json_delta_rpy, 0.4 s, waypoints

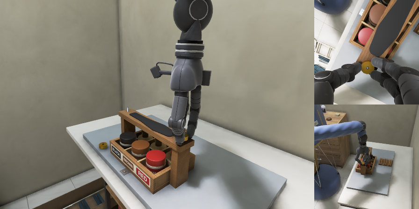R 736 -293 177, -1 0 -100, 87 49 0, 19, tips 0 -22 176, 15 19 178, -15 19 177. Base. Camera 445 -565 376, 58 75 -31, 80 -60 3

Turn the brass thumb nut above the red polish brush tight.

{"arm": {"position": {"x": 0.6, "y": 0.6, "z": 1.1}, "rotation": {"roll": 0.0, "pitch": 0.2, "yaw": -37.9}, "grip": 0.03, "thumb": {"thumb_x": 0.0, "thumb_y": 9.8, "thumb_z": -3.2}, "index": {"index_x": 0.0, "index_y": -7.6, "index_z": -2.3}, "middle": {"middle_x": 0.0, "middle_y": -7.2, "middle_z": -2.5}}}
